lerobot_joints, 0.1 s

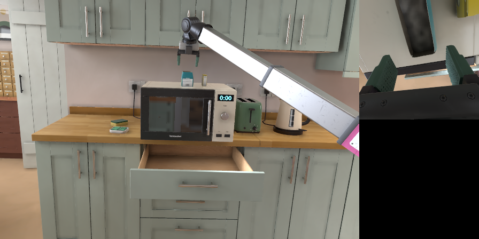R joints 51 116 304 352 -11 -101 -137, 615 -896 1267, 0 -31 -95, -99 12 -4, 79. Camera 787 493 1284, -10 -97 -22, -100 9 3
{"j1.pos": 51.1, "j2.pos": 115.9, "j3.pos": 304.2, "j4.pos": 351.6, "j5.pos": -11.4, "j6.pos": -101.3, "j7.pos": -137.5, "grip.pos": 84}

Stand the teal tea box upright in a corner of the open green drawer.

{"j1.pos": 52.4, "j2.pos": 115.0, "j3.pos": 312.2, "j4.pos": 359.1, "j5.pos": -13.0, "j6.pos": -100.0, "j7.pos": -141.4, "grip.pos": 84}
